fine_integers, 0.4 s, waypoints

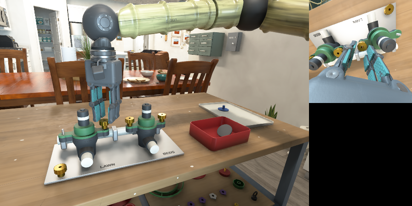R 673 280 921, 0 0 -100, 71 71 0, 31. Camera 221 424 1105, 79 -53 -31, -55 -83 4
67297,28010,92065,-11990,-29030,18,3138

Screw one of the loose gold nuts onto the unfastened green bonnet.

67791,29123,91865,-397,-31387,45,1940
